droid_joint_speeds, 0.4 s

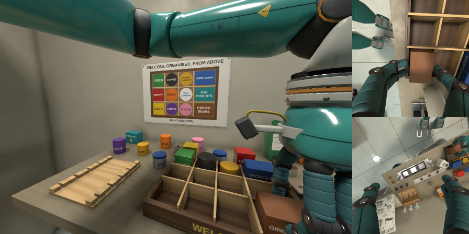R joints 137 70 -92 67 118 -115 -61, 476 -305 427, 0 1 -100, 0 100 1, 126, tips 0 -75 146, 12 74 147, -12 74 147. L joints 104 41 -86 110 -84 77 109, 379 22 67, -3 0 -100, 94 33 -3, 56, tips 0 60 145, 12 -13 146, -12 -13 147. Torso joints 469. Base. Head 40 8. Camera 178 60 219, 76 64 -14, 64 -77 0

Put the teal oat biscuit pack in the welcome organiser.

[0.00, 0.00, 0.00, 0.00, 0.00, 0.00, 0.00, 0.00, 0.000, 0.000, 0.000, 0.000, 0.000, 0.000, 0.000, 0.000, 0.000, 0.08, 0.20, 0.09, 0.09, 0.14, 0.10, 0.03, 0.55, 0.000, 0.000, 0.000, 0.000, 0.000, 0.000, 0.000, 0.000, 0.000, 0.000, 0.000, 0.000, 0.000, 0.00, 0.00]
